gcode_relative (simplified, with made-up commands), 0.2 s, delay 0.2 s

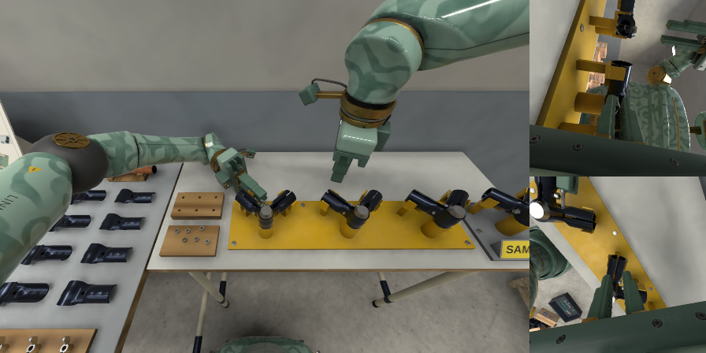R 428 -141 160, -1 0 -100, 94 -33 -1, 16. L 432 10 75, -73 -68 0, -6 6 100, 8. Base. Head 0 50. Camera 171 0 451, 64 0 -77, 0 -100 0

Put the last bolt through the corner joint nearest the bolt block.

T2 G91 G1 X-3.0 Y-3.2 Z0.5 A0.0 B0.0 C0.0 S0.0
